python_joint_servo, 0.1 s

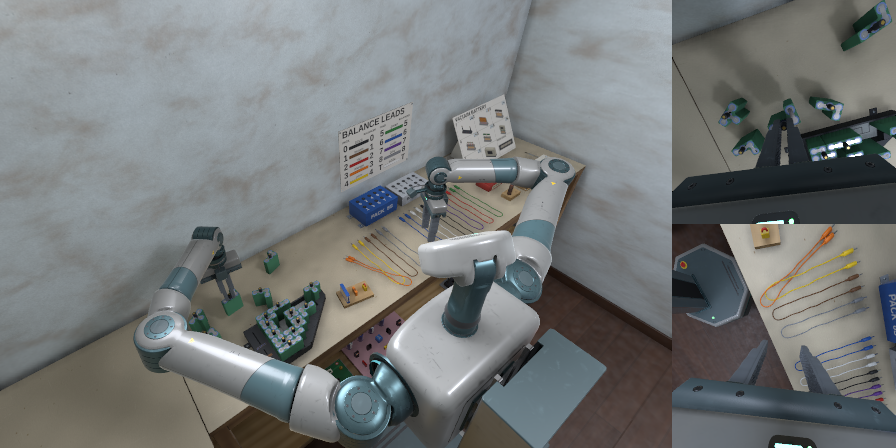R joints 117 73 -108 126 -79 92 -8, 451 -395 188, 0 0 -100, 87 -50 0, 60. L joints 98 39 -100 81 -83 85 34, 699 281 127, 0 0 -100, -14 -99 0, 11. Torso joints 655. Base. Camera -139 413 1093, 61 -43 -66, -60 -80 -5
right.servo_j([2.040, 1.272, -1.883, 2.199, -1.387, 1.602, -0.137])
right.gripper.move(0.060)
left.servo_j([1.706, 0.672, -1.753, 1.419, -1.456, 1.488, 0.588])
left.gripper.move(0.011)
torso.move(0.655)
base.move(0.000, 0.000, 0.000)

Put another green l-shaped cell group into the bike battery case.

left.servo_j([1.776, 0.685, -1.716, 1.473, -1.415, 1.570, 0.467])
left.gripper.move(0.000)
